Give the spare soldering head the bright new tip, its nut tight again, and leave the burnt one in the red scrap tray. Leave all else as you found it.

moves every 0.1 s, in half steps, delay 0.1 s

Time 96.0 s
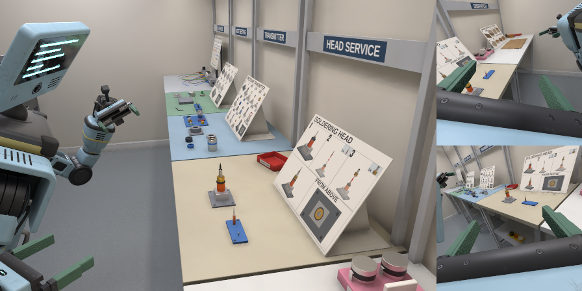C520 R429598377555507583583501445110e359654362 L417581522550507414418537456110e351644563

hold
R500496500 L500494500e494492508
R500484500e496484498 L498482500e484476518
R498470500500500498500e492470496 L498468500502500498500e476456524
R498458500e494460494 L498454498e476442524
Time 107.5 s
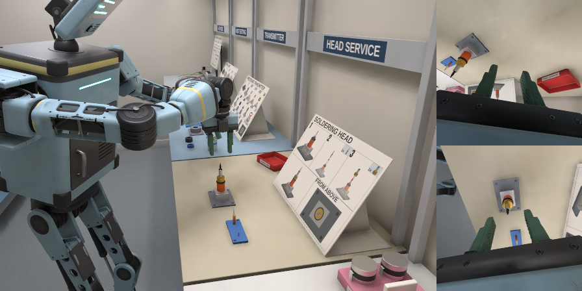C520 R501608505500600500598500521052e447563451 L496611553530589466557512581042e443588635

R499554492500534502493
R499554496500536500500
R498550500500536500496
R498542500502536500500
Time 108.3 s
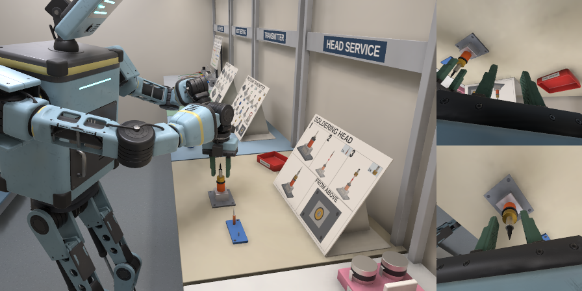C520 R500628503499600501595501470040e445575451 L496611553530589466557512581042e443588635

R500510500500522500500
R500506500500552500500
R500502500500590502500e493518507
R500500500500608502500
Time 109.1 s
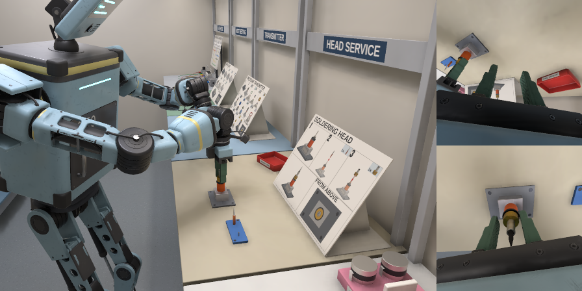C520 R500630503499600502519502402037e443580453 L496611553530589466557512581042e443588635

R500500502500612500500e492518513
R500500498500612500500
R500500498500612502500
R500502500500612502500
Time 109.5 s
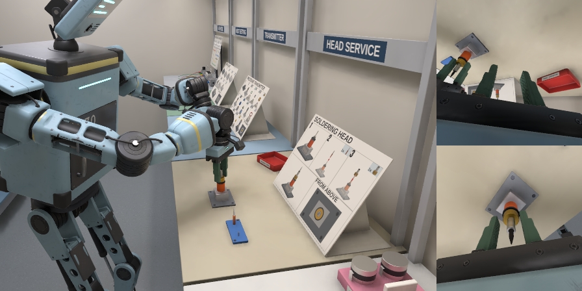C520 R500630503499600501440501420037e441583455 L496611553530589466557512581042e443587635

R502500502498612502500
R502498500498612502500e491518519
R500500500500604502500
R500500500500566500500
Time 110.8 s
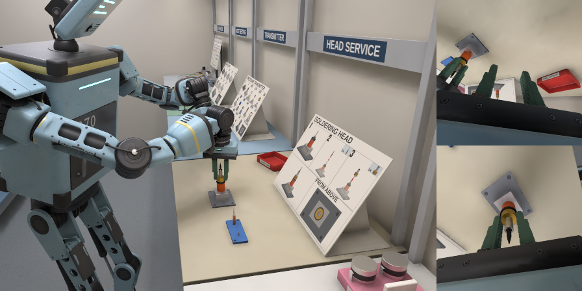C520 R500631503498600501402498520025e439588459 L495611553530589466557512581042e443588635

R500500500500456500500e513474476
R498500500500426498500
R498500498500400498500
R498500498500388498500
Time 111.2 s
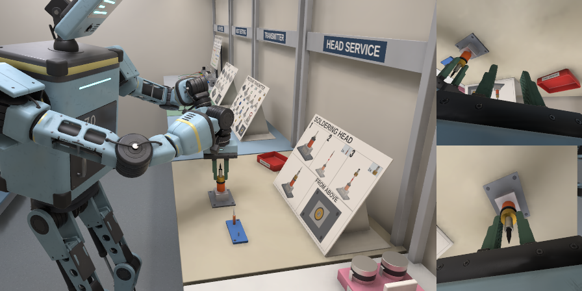C520 R500630503498600501400499490025e441585456 L495611553530589466557512581042e443588635

R498502498500388498500
R499502496500388498500
R499502496502388498500
R501502496502388498500
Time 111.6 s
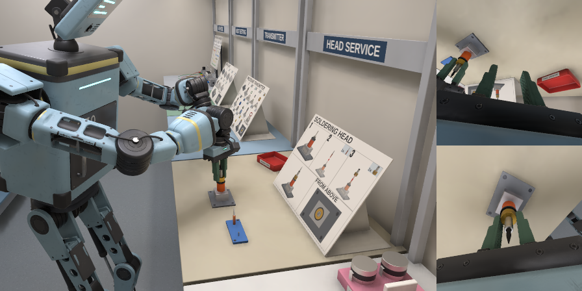C520 R499630503498600501440500420025e443581453 L495611553530589466557512581042e443588635

R501502496502388498500
R501502496502390498500
R501502496502390498500
R502502498502388498500
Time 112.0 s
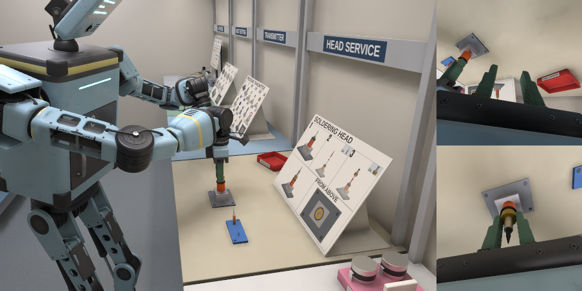C520 R499630502498600501518501402025e444577450 L495611553530589466557512581042e443588635

R502502498502388498500
R502502498502388500500
R502502498500388500500
R502502500502388500500
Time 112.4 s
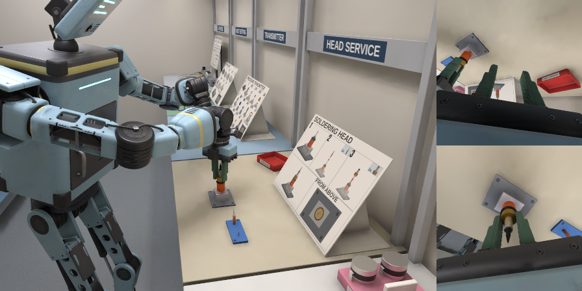C520 R500630502499600501585502447025e445574449 L495611553530589466557512581042e443588635

R502504500502388500500e500496502
R502504500502388498500
R502504502502390500500
R500504502500390500500
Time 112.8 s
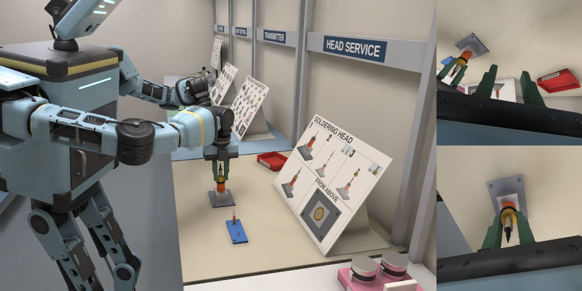C520 R500630502499600501596501527025e445572449 L496611553530589466557512581042e443587635

R500504502500388498500
R500504502502388500500
R497504504502388500500
R497504504502388500500
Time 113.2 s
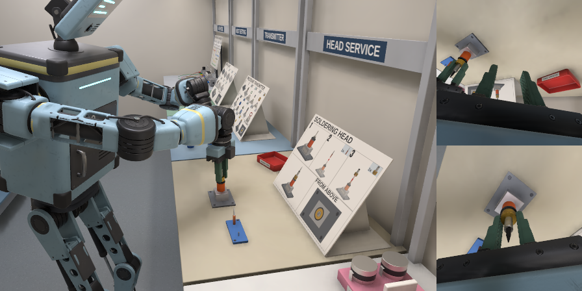C520 R501630502498600501546500589025e446569450 L496611553530589466557512581042e443588635

R496504501500396500510
R496504501500434500508
R498502502502476500500
R502498502502496500500
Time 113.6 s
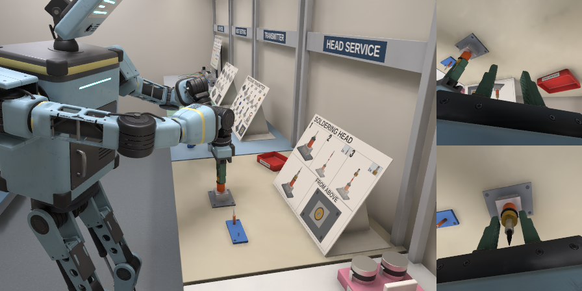C520 R500631502498600500479499598033e446568450 L496611553530589466557512581042e443588635

hold
R500500500
hold
hold
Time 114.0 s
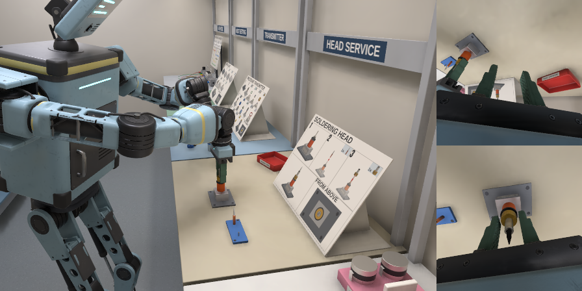C520 R501630503498600501477498597033e446568450 L496611553530589466557512581042e443587635

hold
R500500502500544500500
R500500502498590500500e498512502
R500500500498608500500
R500500500500608500500
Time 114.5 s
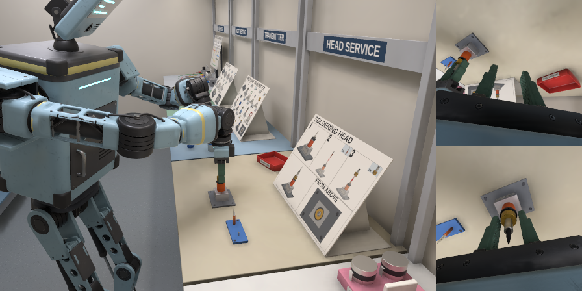C520 R501630503499600501509499600033e446569450 L496611553530589466557512581042e443588635

R500500500500608500500
R498502500500608502500
R500500500498608502500
R500498500498610500500
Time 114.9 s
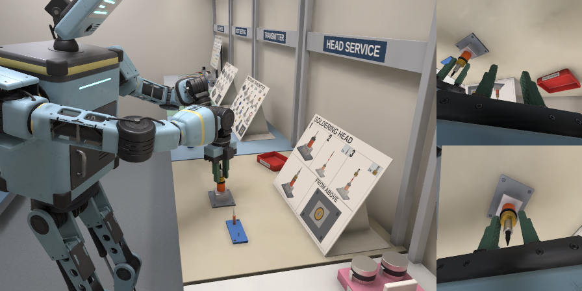C520 R500630503498600501578500563033e446571450 L496611553530589466557512581042e443588635

R500500500498610500500
R500500498500608500500e495516503
R500500500500608500500
R500502500500608500500
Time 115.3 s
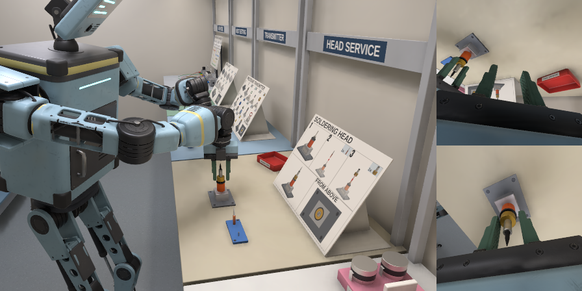C520 R501630503499600501599501487033e445573450 L496611553530589466557512581042e443587635

R500502502498608500500
R500500502500608500500
R500498500500608500500 L500500500
R500500498500610502500
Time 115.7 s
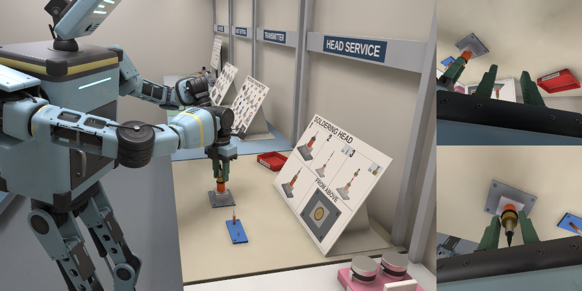C520 R500630503499600501559501419033e444575451 L496611553530589466557512581042e443587635

R500500500498610502500
R500500500498608500500
R500500500498608500500e495520505
R500500500500608500500
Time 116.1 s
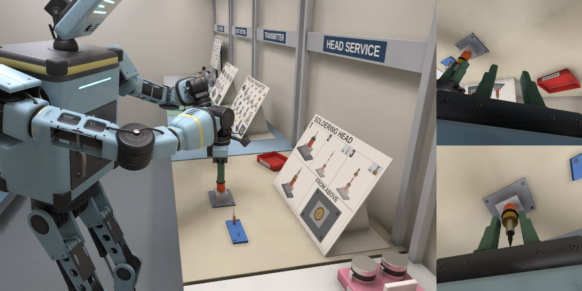C520 R500630503499600500482500402033e444577452 L496611553530589466557512581042e443587635

R500500500500608500500
R500496500500608500500
R498502502500610502500
R500502500500610502500
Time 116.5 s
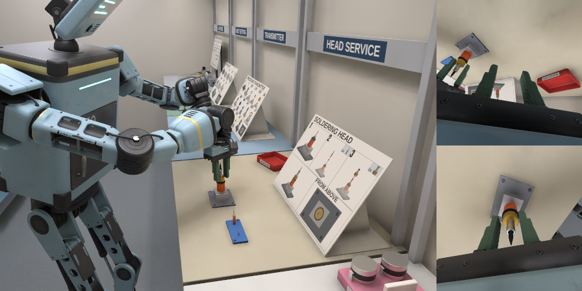C520 R500630503499600501417500445033e443581453 L496611553530589466557512581042e443588635

R502500500498608500500
R500500500498600500500
R500500500500564500500e492514511
R500500500
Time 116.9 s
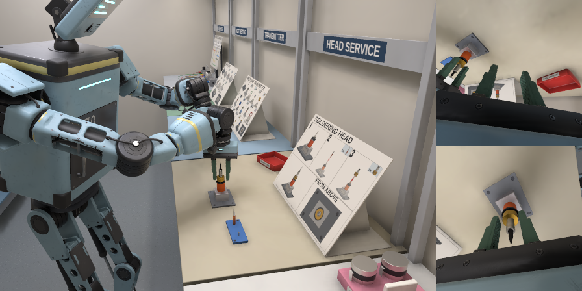C520 R500630503499600500402499520033e442584455 L496611553530589466557512581042e443588635

hold
R500500500500500500481
hold
hold
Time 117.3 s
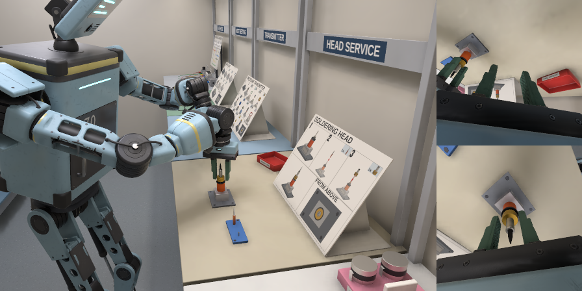C520 R500630503499600501405499530033e441585456 L496611553530589466557512581042e443588635

hold
R502500498500492500500
R502500498500454498500
R502500498500412498500
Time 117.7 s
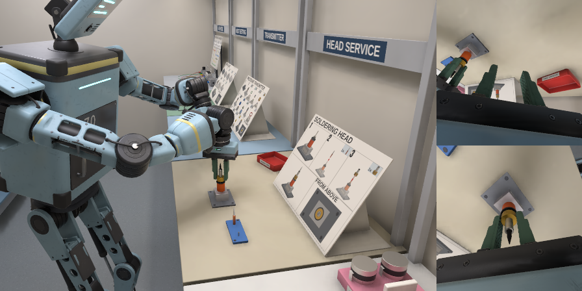C520 R500630503498600501404498528025e441585456 L495611553530589466557512581042e443588635

R502500498500390498500
R502500498500386498500
R504500499500386498500
R504500499500386498500
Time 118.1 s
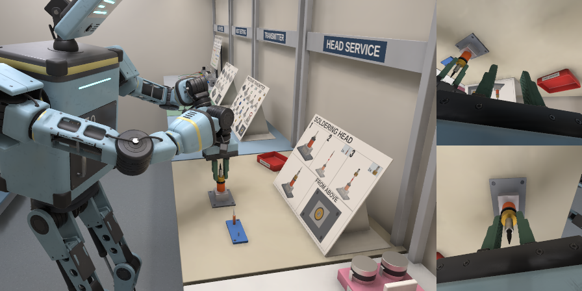C520 R500630503498600501409498458025e442581454 L495611553530589466557512581042e443588635

R504500499500386498500
R504502499502386498500
R504502501502386498500
R504502501502386498500e503492494
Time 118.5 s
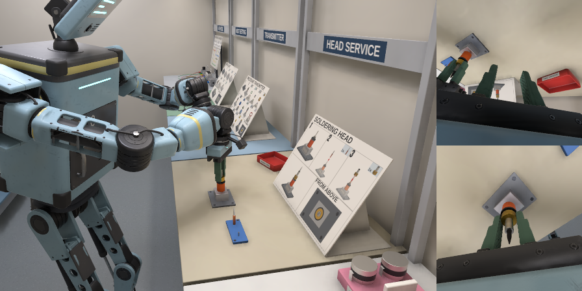C520 R500630503498600500470499404025e444577452 L495611553530589466557512581042e443588635

R504502501502386498500
R504502501502386498500
R504502503502386498500
R504502503502386500500
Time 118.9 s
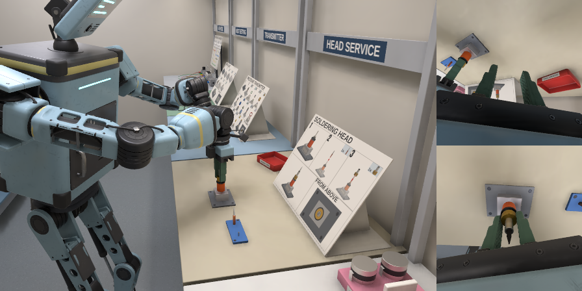C520 R500630502498600499551500414025e445575451 L495611553530589466557512581042e443588635

R504502503502386500500
R504502503504386501500
R501502504504386501500
R501502504502386500500
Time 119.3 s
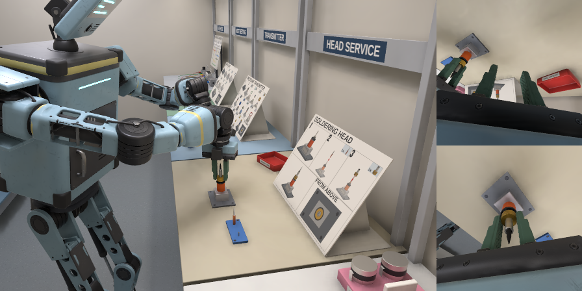C520 R500630502499600500598501480025e445572450 L495611553530589466557512581042e443588635

R501502504502386500500e502496502
R499502504502386500500
R499502504502386500500
R499502504502386500500
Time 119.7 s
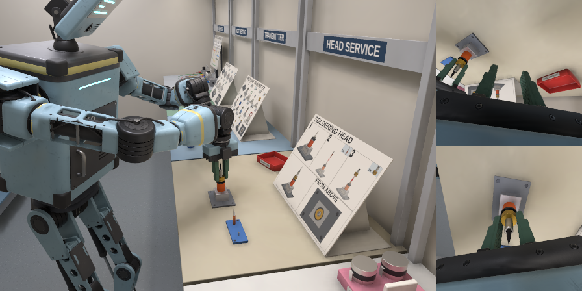C520 R500630502499600500581501559025e446570449 L495611553530589466557512581042e443588635

R498504502500386500500
R498504502500386500500
R498504502502388502500
R498504502502396502510
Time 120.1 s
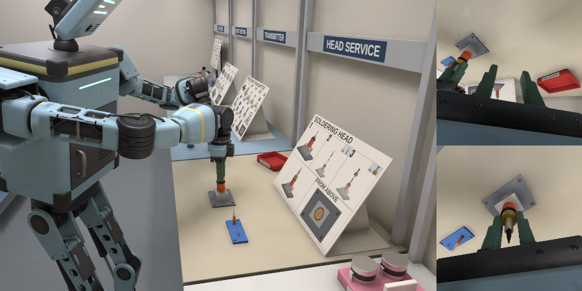C520 R501630503500600500510500599025e446568449 L496611553530589466557512581042e443588635

R498504500500434502508
R498502500500474500500
hold
hold
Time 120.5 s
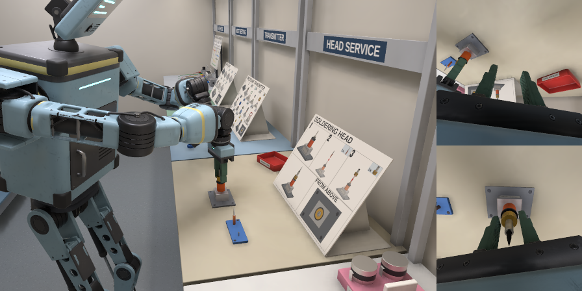C520 R500630503499600500461499592033e447567449 L496611553530589466557512581042e443588635

hold
R500500500500546500500
R500500500500592500500e498512502
R500500500500612500500
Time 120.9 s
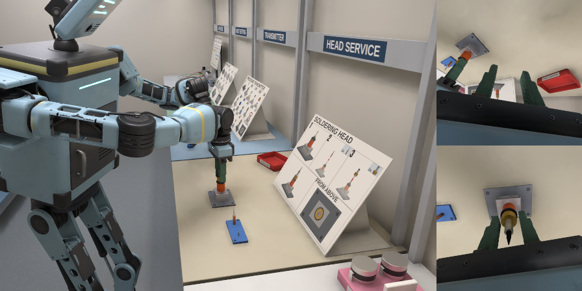C520 R500630503499600500482499598033e446567449 L496611553530589466557512581042e443588635

R500502500500612500500
R500500500498612500500
R500500500500612500500
R500500500500612500500
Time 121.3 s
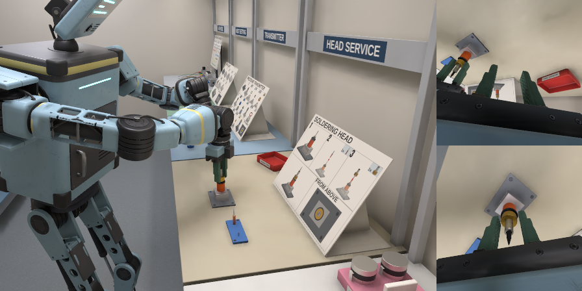C520 R500630503499600500561501579033e446569450 L496611553530589466557512581042e443588635

R500502500500612500500
R502500500500612500500
R500500500500612500500e497514506
R500500500498612500500
